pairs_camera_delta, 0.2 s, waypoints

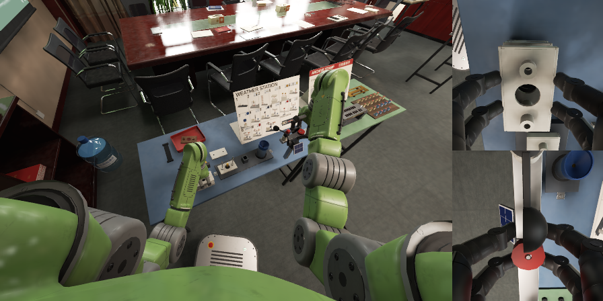R 342 -77 699, 0 57 82, -42 -75 52, 16, tips 19 -15 145, 18 17 145, -18 17 145, -18 -16 145. L -121 149 795, 0 56 83, -41 -76 51, 51, tips 18 33 146, 18 -34 147, -18 -34 146, -18 34 146. Base. Camera 808, 0 -56 -83

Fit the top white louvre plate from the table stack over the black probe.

R: position x=+0 y=-1 z=-1 grip=-15 thumb thumb_x=+0 thumb_y=+39 thumb_z=-27 index index_x=+1 index_y=-53 index_z=-46 middle middle_x=+1 middle_y=-52 middle_z=-41 ring ring_x=+1 ring_y=+51 ring_z=-43 | L: position x=+8 y=-27 z=-30 rotation rx=-0.1 ry=+0.0 rz=+0.0 grip=-15 thumb thumb_x=+0 thumb_y=-16 thumb_z=-4 index index_x=+0 index_y=+23 index_z=-5 middle middle_x=+0 middle_y=+22 middle_z=-5 ring ring_x=+0 ring_y=-22 ring_z=-6 | base forward=+0 left=+0 turn_left=+0.0
